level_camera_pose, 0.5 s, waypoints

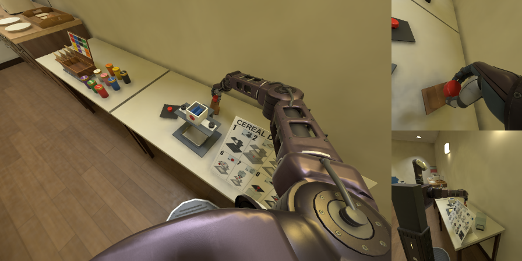R 119 529 596, 0 100 0, -40 0 92, 35, tips 12 13 105, 20 61 106, 5 61 105, -8 33 55, -18 33 49. Base. Camera 641, 0 83 56, 100 0 0
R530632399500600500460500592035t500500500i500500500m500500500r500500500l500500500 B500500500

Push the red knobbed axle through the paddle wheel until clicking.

R530614399500600500460500592019t503531491i498485496m499484494r500500496l501500497
